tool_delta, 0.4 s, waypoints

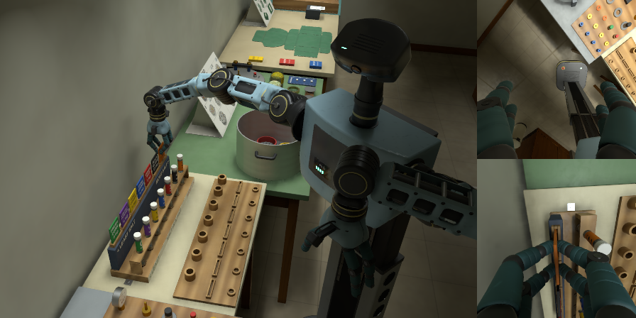R -280 1001 1433, 0 100 -1, 97 -1 -24, 0, tips 19 -8 130, 19 6 131, -19 8 130, -19 -5 131. L 201 664 578, 0 100 0, -59 0 81, 112, tips 19 66 131, 19 -66 131, -19 -66 131, -19 66 131. Base. Camera 1189, 1 59 81, 100 -2 0

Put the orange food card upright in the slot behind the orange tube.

R500500502500500501502t500498500i500503500m500503500r500497500 L500500500 B500500500
